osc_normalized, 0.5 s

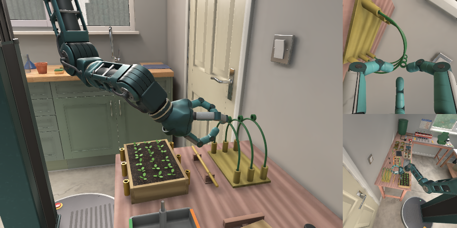R 477 -361 147, 98 -8 -19, 19 -2 98, 32, tips 0 -24 136, 21 12 136, -21 12 136. Camera 184 -836 374, 29 89 -35, 95 -31 0

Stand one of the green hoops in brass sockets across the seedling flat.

[0.180, 0.011, -0.026, 0.000, 0.000, 0.000, 0.57, 0.000, 0.000, 0.000, 0.000, 0.000, 0.000, 0.000, 0.000, 0.000]
